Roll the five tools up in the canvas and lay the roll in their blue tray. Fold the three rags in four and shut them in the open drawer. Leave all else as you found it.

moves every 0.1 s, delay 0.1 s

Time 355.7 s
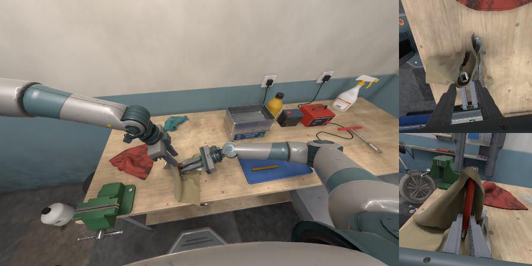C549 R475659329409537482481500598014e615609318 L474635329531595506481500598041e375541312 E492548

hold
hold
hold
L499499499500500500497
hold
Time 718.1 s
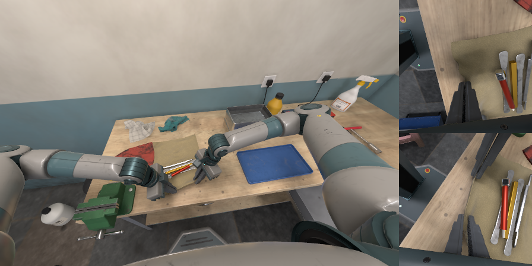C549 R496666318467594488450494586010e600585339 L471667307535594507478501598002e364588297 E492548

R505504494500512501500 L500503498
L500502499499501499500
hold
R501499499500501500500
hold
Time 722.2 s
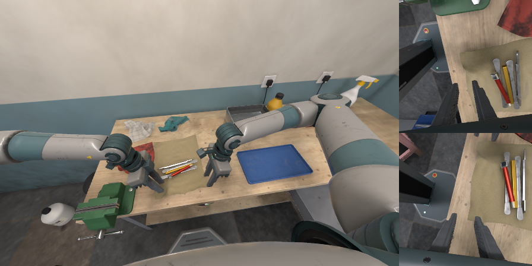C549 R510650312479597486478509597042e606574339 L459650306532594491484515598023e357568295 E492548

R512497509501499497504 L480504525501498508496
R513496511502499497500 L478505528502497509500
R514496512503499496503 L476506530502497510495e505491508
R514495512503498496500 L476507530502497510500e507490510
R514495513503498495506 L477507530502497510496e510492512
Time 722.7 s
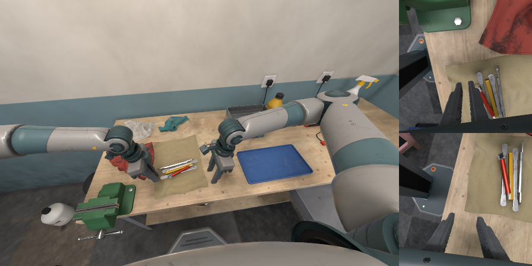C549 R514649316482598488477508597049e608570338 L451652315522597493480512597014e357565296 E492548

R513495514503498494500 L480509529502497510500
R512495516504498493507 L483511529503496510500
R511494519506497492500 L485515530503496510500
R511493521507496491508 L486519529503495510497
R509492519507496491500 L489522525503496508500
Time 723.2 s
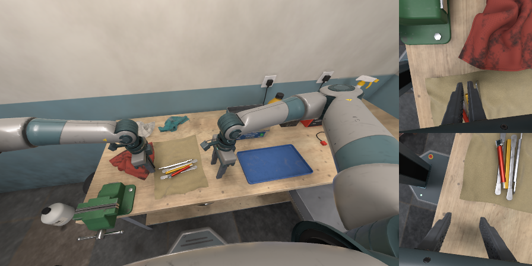C549 R520646324492599493474505596070e608566339 L442657329507600497473505596004e361563301 E492548

R507494515506497492500 L492525519503497506500
R504496508504498495500 L496529511502498504500
R502498503 L498530504
L500523500e506511504
R501499499 Le503505502
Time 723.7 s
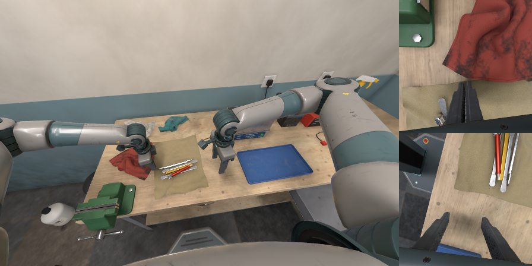C549 R522645329501600499470501595070e604562342 L439669336500600499469501595003e367569305 E492548

hold
hold
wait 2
L502499500
L503499500
L506499501
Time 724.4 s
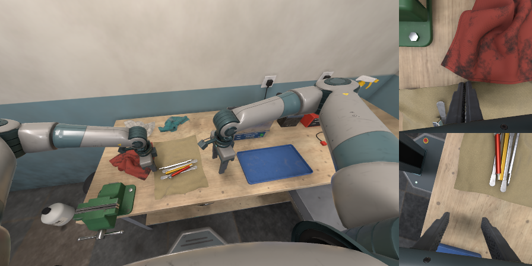C549 R522645329501600499470501595070e604562342 L439671336500600499470501595003e367571305 E492548

L507499501
L507499501
L507499501
L507499501
L508499502
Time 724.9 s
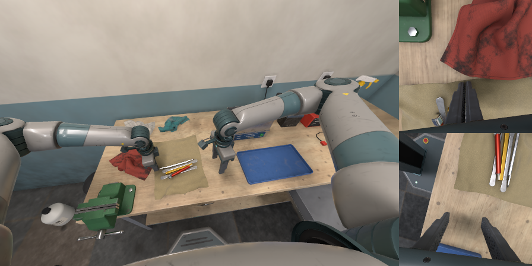C549 R522645329501600499470501595070e604562342 L442671337500600499470501595003e369571307 E492548

L508499502
L507499501
L507499501
L506499500
L505499500
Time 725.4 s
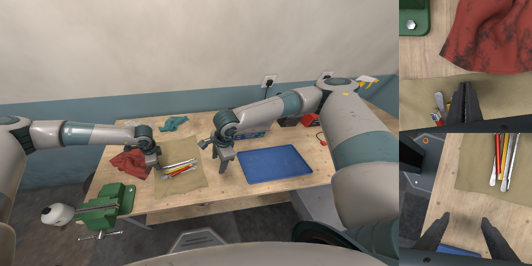C549 R522645329501600499470501595070e604562342 L445671338500600499469501595003e371571309 E492548

hold
hold
hold
L498490499500500500506
L497480498500500500509
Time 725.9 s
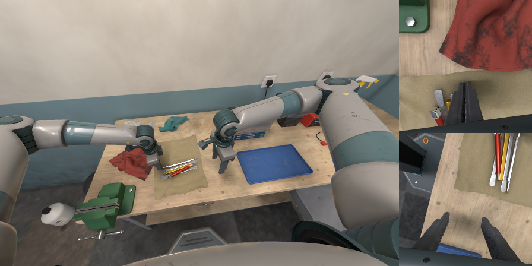C549 R522645329501600499470501595070e604562342 L446671338500600499470501595004e372572310 E492548

L497474498
L499475497500499500504
L506479495500498500500
L514483494500496500504
L523486492500494500500e515495513
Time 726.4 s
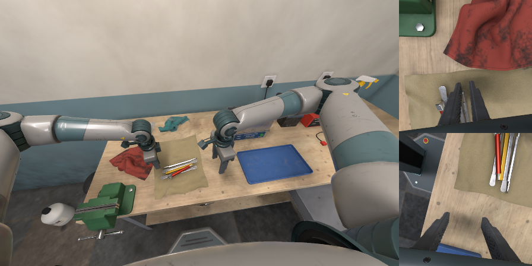C549 R522645329501600499470501595070e604562342 L445663337500600499469501595017e370567309 E492548

L530487491500493500505e519497516
L534489489500492500500e525498519
L536490489500491500504
L536491489500491500500
L534492489500491500505
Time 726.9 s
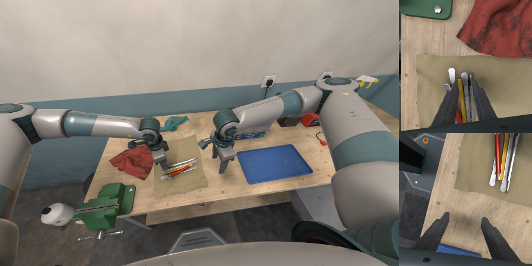C549 R522645329501600499470501595070e604562342 L457657334500600499459500591030e378565315 E492548

L529493491500492500500
L523495492500494500500
L514496495
hold
hold
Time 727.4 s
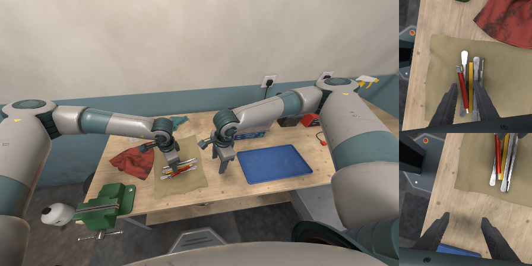C549 R522645329501600499470501595070e603562342 L468655330500600499450500587035e387567321 E492548

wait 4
L499500499
hold
hold
L501503498500500500497
L503507498
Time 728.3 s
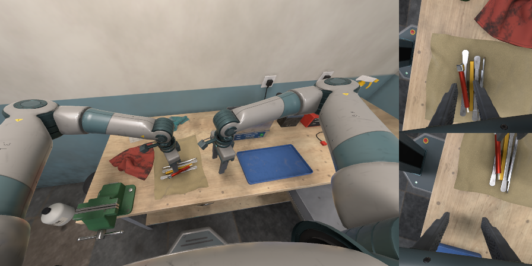C549 R522645329500600499470501595070e604562342 L469655330500600499450500587035e387567321 E492548

L505512497
L506515497
L506517497
L505518498500500500497
L503518498
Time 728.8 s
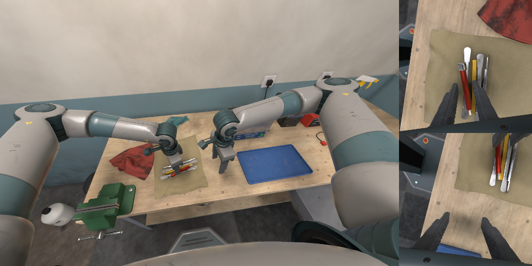C549 R522645329500600499470501595070e604562342 L471661330500600499450501587029e389570321 E492548

L501518498
L500517498e502511499
L500515499e500508499
L500510499e501504500
hold
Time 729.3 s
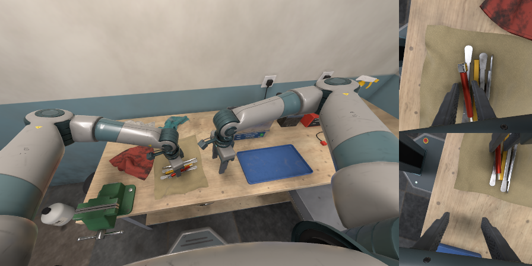C549 R522645329501600499470501595070e604562342 L471667330500600499450501587029e391575321 E492548

hold
hold
hold
L500499499500500500496
hold
L500499499501500500496
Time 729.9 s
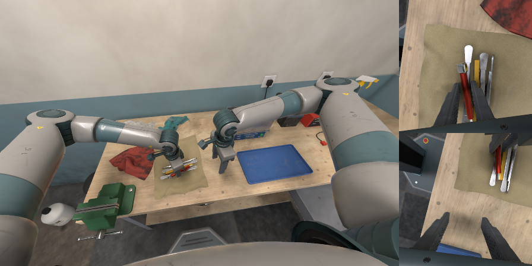C549 R522645329500600499470501595070e604562342 L471669330500600499450501587025e391576321 E492548

hold
L500499499500500500496
hold
L500499499500500500496
hold
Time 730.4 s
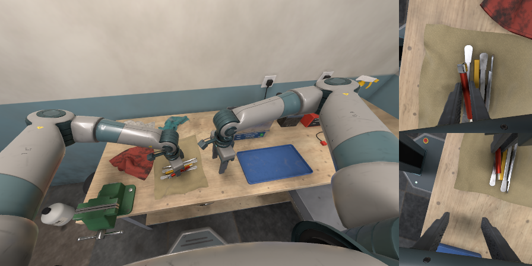C549 R522645329500600499470501595070e604562342 L471669330500600499450501587017e391576321 E492548

L500499499500500500496
hold
hold
hold
L498488499
L497477498
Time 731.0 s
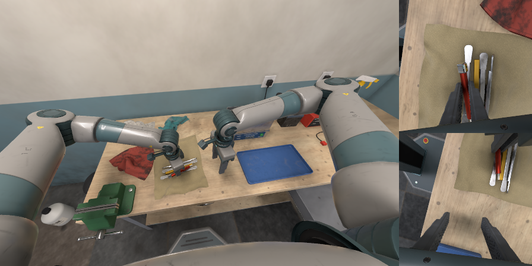C549 R522645329500600499470501595070e604562342 L471669330500600499450501587014e391576321 E492548

L496469498
R499499499500500500503 L494469498
R496500500 L489474498500501500500
R492501501 L483478498500502500500
R487502503 L475483498500504500500
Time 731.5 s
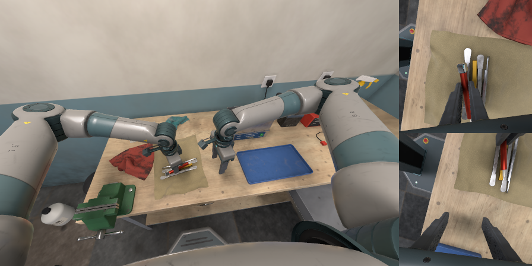C549 R521645329500600499470501595073e603562342 L469659330500600499450500587014e388569321 E492548

R482503504500500500503 L469486498500505500500
R477503505 L464487498500506500500e469485481
R474504505500501500500 L461489498500507500500e467485478
R472504506 L460490498500508500500e467486476
R472505506501501500504 L461491498500508500500e468487475
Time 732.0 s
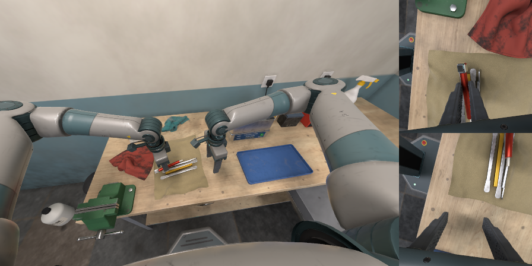C549 R514646331501600499470501596076e596563345 L457653329500600500456500590014e376563314 E492548

R472505506 L464492497500507500500e472490476
R471506505 L468493497500506501500
R470506505 L471494497500505501500
R468508504 L474495497500505501500
R466509504 L475495498500505500500
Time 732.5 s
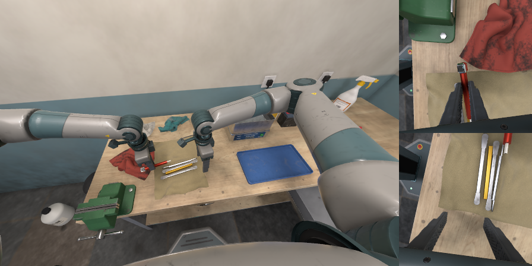C549 R502649334501600499471501596080e584566348 L443650329500600500466500594014e365559304 E492548

R463511504e462509505 L476495498500505500500
R462511504e461509504 L477495498500505500500
R462511504e462508503 L478496497500505500500
R465511503e466508502 L480496497500504500500
R468510503500500501503 L483497497500504500500
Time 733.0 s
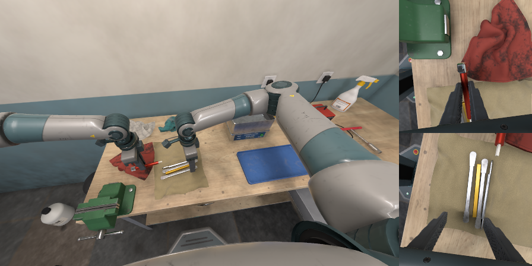C549 R489653336501600499471501596080e568569350 L433648328500600500472500596014e357557296 E492548

R473509502 L486497498
R479506502 L489497498500502501500
R487504501
hold
hold
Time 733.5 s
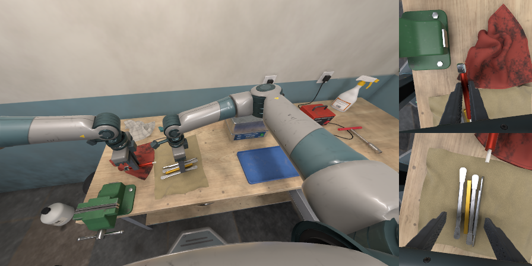C549 R476657337501600499471501596083e558571351 L426647328500600500476500597014e354556291 E492548

L501499499500501500500
hold
hold
L501499499
R500502499500500500496
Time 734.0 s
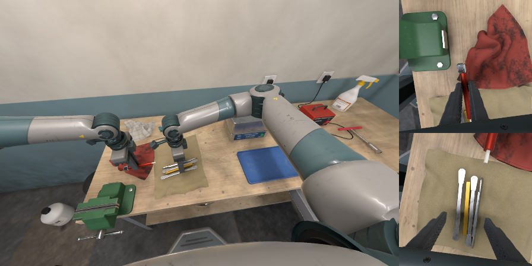C549 R476657337500600499471501596083e557572350 L426647327500600499477501597014e353556291 E492548

R499507499500499500500
R498513499500499500497
R497518499500498500500
R497521499500499500497
R498522498
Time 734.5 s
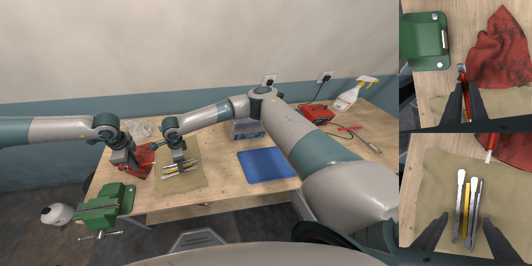C549 R475661337501600499470501595076e556574350 L426647328500600499477501597014e353556291 E492548

R500521499501500500497
R501520499
R501516499
hold
hold
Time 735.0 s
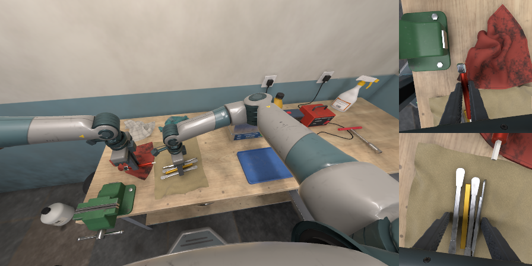C549 R474670337501600499470501595070e555580349 L426647328500600499477501597014e353556291 E492548

hold
hold
hold
R501499499500500500497
hold
R501499498500500500497
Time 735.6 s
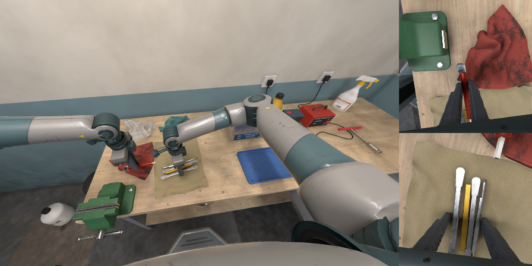C549 R474671337501600500470501595067e555581349 L426647328500600499477501597014e353556291 E492548

hold
R502499497500500500497
hold
R502499497500500500497
hold
